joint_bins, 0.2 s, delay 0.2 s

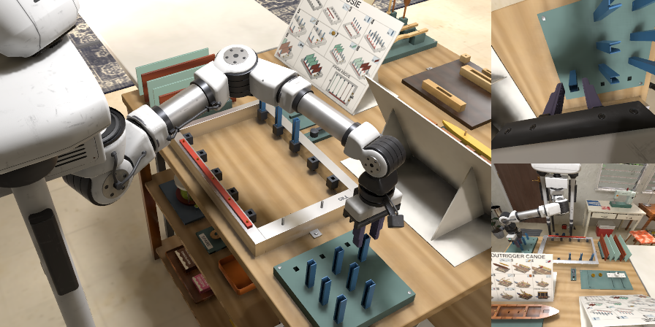R joints -18 102 97 96 79 82 15, 707 -260 100, 0 0 -100, -100 1 0, 34. Torso joints 617. Base. Camera 87 -824 992, 38 66 -65, 86 -50 0

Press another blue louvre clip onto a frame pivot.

128 127 129 127 129 128 128 80 128 128 128 128
